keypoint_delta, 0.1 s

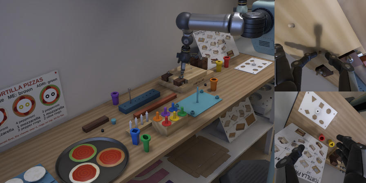R 692 629 2080, 0 100 0, -14 0 -99, 90, tips 0 -54 145, 23 53 146, 0 53 146, -23 53 147. L 246 853 1865, -14 98 11, -9 10 -99, 21, tips 0 22 145, 23 -100 131, 0 -16 147, -23 -103 129. Base. Camera 949, -4 47 88, 100 8 0

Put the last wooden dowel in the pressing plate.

R500500500t500500500i500501500m500500500r500500500 L500479501499500496500499505t500501501i500497497m500500500r500501501 B500500500
